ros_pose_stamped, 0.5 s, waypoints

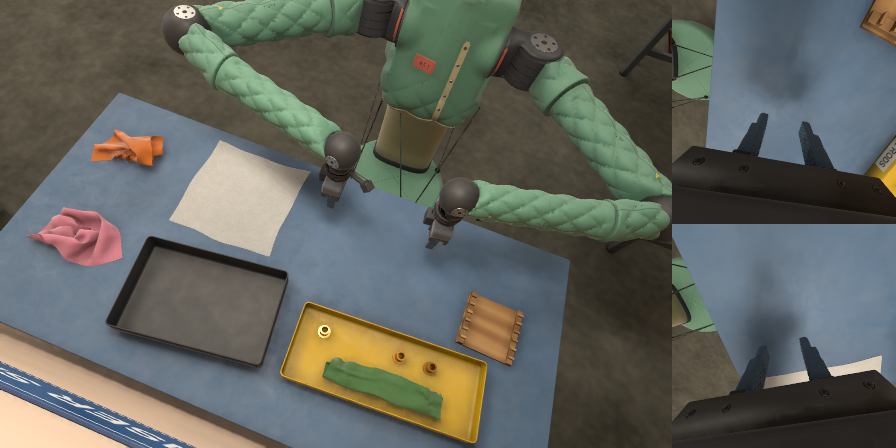R 620 -146 92, 0 1 -100, 100 1 0, 44. L 631 138 93, 0 0 -100, 100 9 0, 44. Base. Camera 1199 -26 1089, -45 -8 -89, -35 93 9
right_pose: {position: {x: 0.6202, y: -0.1460, z: 0.0922}, orientation: {x: -0.704, y: -0.710, z: -0.003, w: 0.001}}
right_gripper: {position: 0.0435}
left_pose: {position: {x: 0.6310, y: 0.1384, z: 0.0927}, orientation: {x: 0.675, y: 0.738, z: 0.001, w: 0.002}}
left_gripper: {position: 0.0444}
base: {forward: 0.0000, left: 0.0000, turn_left: 0.000}

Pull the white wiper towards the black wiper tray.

right_pose: {position: {x: 0.6203, y: -0.1457, z: 0.0920}, orientation: {x: -0.704, y: -0.710, z: -0.002, w: 0.001}}
left_pose: {position: {x: 0.6147, y: 0.1333, z: 0.0920}, orientation: {x: 0.702, y: 0.712, z: 0.004, w: -0.002}}
